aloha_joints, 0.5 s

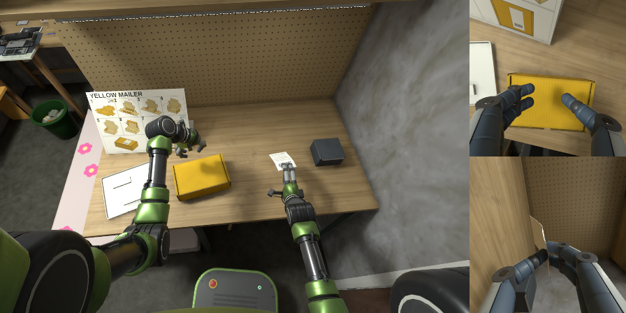R joints -8 -17 97 -5 -34 5, 550 -165 169, 99 9 -8, 8 2 100, 0, tips 0 -7 144, 12 5 147, -12 5 146. L joints 6 11 89 37 -82 101, 595 218 170, 16 6 -98, 35 -94 0, 40, tips 0 29 146, 12 -28 147, -12 -28 147. Torso joints 784. Base. Camera 101 5 974, 51 4 -86, 7 -100 0
[0.109, 0.199, 1.554, 0.639, -1.423, 1.767, 0.32, 0.000, 0.029, 0.146, 0.012, -0.028, 0.147, -0.012, -0.028, 0.147, -0.144, -0.300, 1.688, -0.080, -0.594, 0.090, 0.00, 0.000, -0.007, 0.144, 0.012, 0.005, 0.147, -0.012, 0.005, 0.146, 0.784, 0.000, 0.000, 0.000]

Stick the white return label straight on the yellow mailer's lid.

[0.110, 0.198, 1.555, 0.640, -1.424, 1.767, 0.32, 0.000, 0.029, 0.146, 0.012, -0.028, 0.147, -0.012, -0.028, 0.147, -0.657, -0.223, 1.658, -0.472, -0.811, 0.690, 0.00, 0.000, 0.009, 0.135, 0.012, -0.010, 0.139, -0.012, -0.009, 0.139, 0.784, 0.000, 0.000, 0.000]
